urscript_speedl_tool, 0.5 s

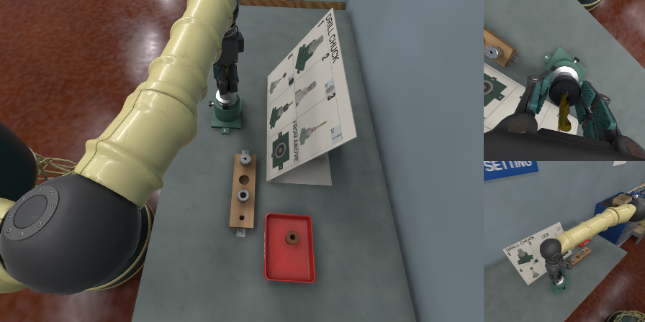R -40 510 513, 0 100 0, -30 0 95, 52. Camera 668, 1 89 45, 100 -1 0

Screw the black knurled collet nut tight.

speedl(in_tool([0.000, 0.000, 0.000, 0.01, -0.01, 0.62]), a=5)
rq_move(167)
